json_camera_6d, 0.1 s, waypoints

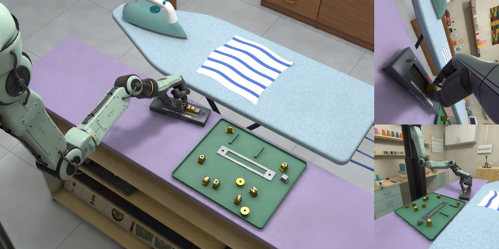R -16 -71 1838, 56 63 54, 43 -78 45, 3, tips 20 41 148, 22 72 150, 8 54 76, -14 51 67. Camera 1408, -1 -65 -76
{"arm": {"position": [-0.016, -0.071, 1.838], "rotation": [-0.709, 0.017, 0.705, 0.432, -0.779, 0.453], "gripper": 0.003, "thumb": [0.020, 0.041, 0.148], "index": [0.022, 0.072, 0.150], "middle": [0.008, 0.054, 0.076], "ring": [-0.014, 0.051, 0.067]}}

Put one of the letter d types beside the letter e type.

{"arm": {"position": [-0.013, -0.070, 1.841], "rotation": [-0.722, 0.055, 0.690, 0.435, -0.739, 0.514], "gripper": 0.000, "thumb": [0.024, 0.058, 0.143], "index": [0.024, 0.054, 0.143], "middle": [0.008, 0.055, 0.076], "ring": [-0.014, 0.051, 0.067]}}
